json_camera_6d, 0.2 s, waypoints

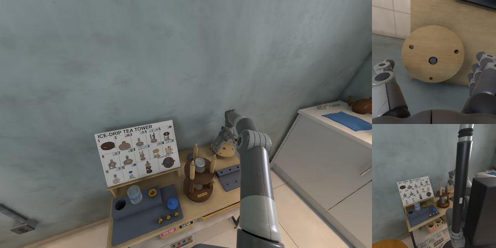R 303 174 1035, -1 82 58, -90 25 -37, 152, tips 0 -106 167, 30 104 170, 0 104 169, -30 104 170. Base. Camera 811, 0 -81 -58
{"arm": {"position": [0.303, 0.174, 1.035], "rotation": [0.445, 0.520, -0.729, -0.896, 0.250, -0.368], "gripper": 0.152, "thumb": [0.000, -0.106, 0.167], "index": [0.030, 0.104, 0.170], "middle": [0.000, 0.104, 0.169], "ring": [-0.030, 0.104, 0.170]}, "base": [0.000, 0.000, 0.000]}

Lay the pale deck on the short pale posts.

{"arm": {"position": [0.303, 0.188, 1.046], "rotation": [0.445, 0.520, -0.730, -0.896, 0.250, -0.368], "gripper": 0.152, "thumb": [0.000, -0.106, 0.167], "index": [0.030, 0.104, 0.169], "middle": [0.000, 0.104, 0.169], "ring": [-0.030, 0.104, 0.169]}, "base": [0.000, 0.000, 0.001]}
